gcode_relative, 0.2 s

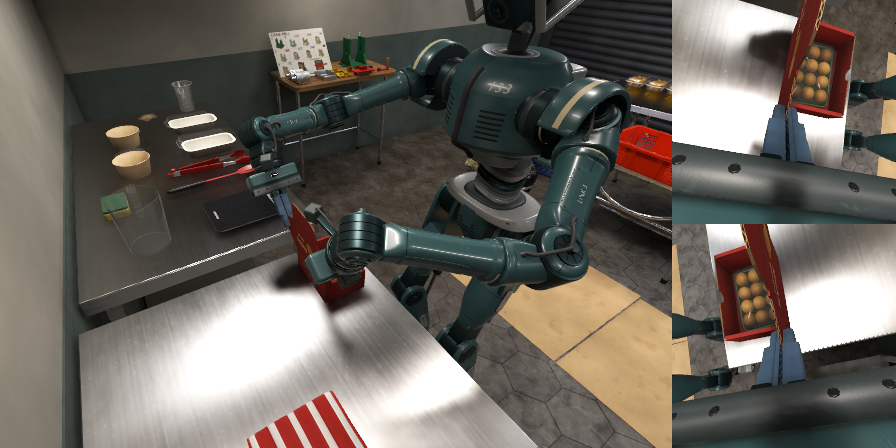R 577 -43 113, -8 57 -81, 100 4 -7, 1. L 571 152 116, -3 -57 -82, -100 -4 6, 1. Base. Camera 781 604 606, -36 -71 -60, -89 45 0

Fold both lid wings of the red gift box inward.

T1 G91 G1 X-2.0 Y-0.5 Z1.1 A-0.5 B0.1 C-4.3 S0.0
T2 G91 G1 X-7.1 Y-2.1 Z0.1 A0.7 B0.2 C13.6 S0.0
